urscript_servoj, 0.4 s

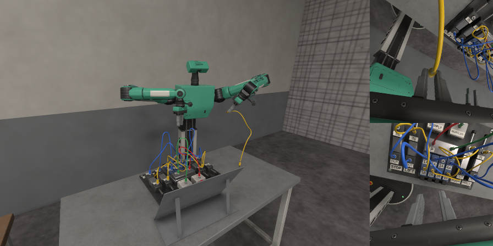R joints 109 61 -98 130 -83 91 -151, 448 -263 355, 9 -4 -100, 63 -77 9, 28. L joints 120 40 -112 102 148 -79 95, 484 111 435, -42 -40 -81, 69 -72 0, 12. Torso joints 787. Base. Camera 1556 -603 706, -91 31 -29, 32 95 1
servoj([1.9068, 1.0631, -1.7116, 2.2683, -1.4489, 1.5923, -2.6299]) # right
rq_move(191) # right
servoj([2.0969, 0.6967, -1.9607, 1.7874, 2.5746, -1.3736, 1.6557]) # left
rq_move(226) # left
set_torso([0.787])
set_base([0.000, 0.000, 0.0000])

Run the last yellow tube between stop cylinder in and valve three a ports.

servoj([2.0955, 0.6918, -1.9586, 1.7851, 2.5742, -1.3713, 1.6573]) # left
rq_move(255) # left
